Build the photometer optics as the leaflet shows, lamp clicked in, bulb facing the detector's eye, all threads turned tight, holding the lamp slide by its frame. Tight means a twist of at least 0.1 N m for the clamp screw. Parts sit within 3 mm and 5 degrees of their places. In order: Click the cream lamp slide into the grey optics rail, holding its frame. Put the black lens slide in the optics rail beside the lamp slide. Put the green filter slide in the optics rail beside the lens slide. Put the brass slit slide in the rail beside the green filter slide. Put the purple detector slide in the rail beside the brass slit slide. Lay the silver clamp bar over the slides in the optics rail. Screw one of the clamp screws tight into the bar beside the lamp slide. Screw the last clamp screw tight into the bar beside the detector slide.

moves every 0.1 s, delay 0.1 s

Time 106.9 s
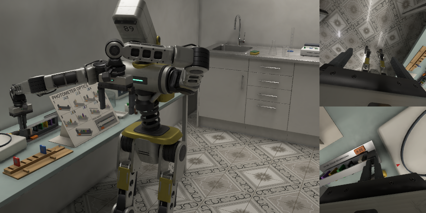C519 R321692717500600500427500431009e366616665 L469611557500600500411500546110e539569570

R500500501500558501500e500502500
R500500501500558500500
R500500501500558500500
R500500501500558500500
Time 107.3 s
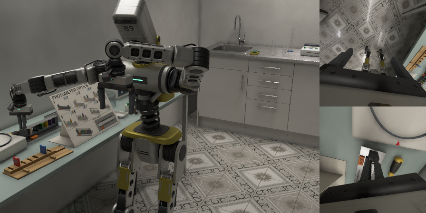C519 R321692717500600500400500509009e366616665 L469611557500600500411500546110e539569570

R501500501500558500500
R501500501500558500500
R501500501500558500500
R501500501500558500500
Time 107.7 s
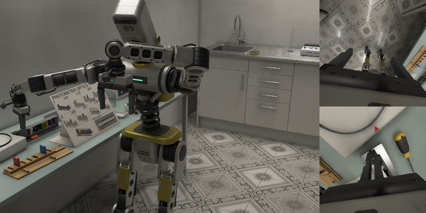C519 R321692717500600500441500580009e366616665 L469611557500600500411500546110e539569570

R501500501499558500500
R501500501499558500500
R501500501500558500500
R501500500500554499500
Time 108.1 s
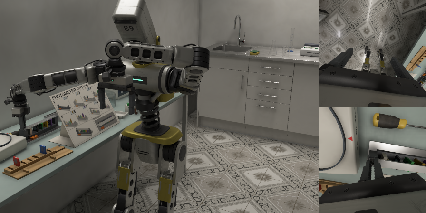C519 R321692717499600500521500598009e366615665 L469611557500600500411500546110e539569570

R501500500500535499500
hold
R501500500500502500500
hold
